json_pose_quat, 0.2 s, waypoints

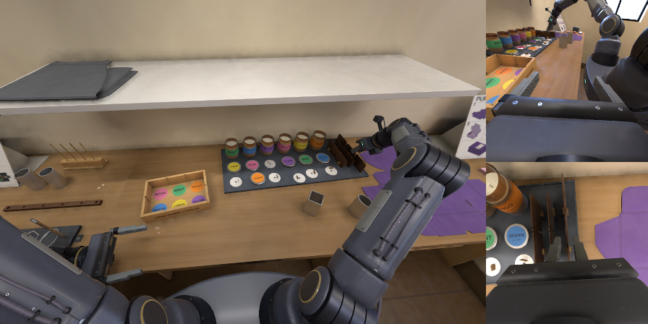R 579 -618 77, 50 1 -87, 1 -100 0, 24. L 254 257 104, 12 -98 -14, -99 -12 0, 110. Base. Head -8 46. Camera 52 -11 635, 68 -9 -73, -13 -99 0
{"right": {"position": [0.579, -0.618, 0.077], "rotation": [0.002, -0.966, -0.005, -0.257], "gripper": 0.024}, "left": {"position": [0.254, 0.257, 0.104], "rotation": [0.436, 0.565, -0.500, 0.491], "gripper": 0.110}, "base": [0.000, 0.000, 0.000], "head": [-0.133, 0.811]}

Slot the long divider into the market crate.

{"right": {"position": [0.608, -0.617, 0.055], "rotation": [0.001, -0.966, -0.002, -0.258]}, "head": [-0.131, 0.811]}
